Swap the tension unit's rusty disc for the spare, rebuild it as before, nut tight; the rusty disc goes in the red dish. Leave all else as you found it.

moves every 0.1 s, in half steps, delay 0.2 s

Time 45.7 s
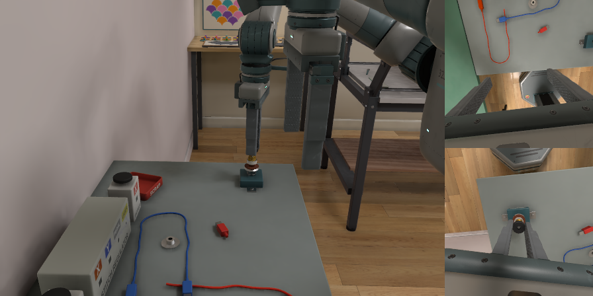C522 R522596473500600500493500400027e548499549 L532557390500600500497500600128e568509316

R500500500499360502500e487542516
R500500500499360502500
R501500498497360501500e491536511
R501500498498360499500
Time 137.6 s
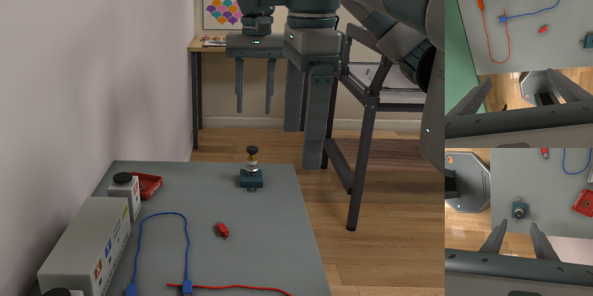C522 R521571473500600500400500509053e560480546 L532557390500600500497500600128e568509316

hold
hold
hold
hold
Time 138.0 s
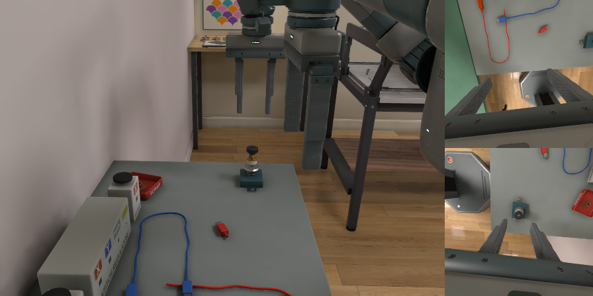C522 R521571473500600500400500509053e560480546 L532557390500600500497500600128e568509316

done
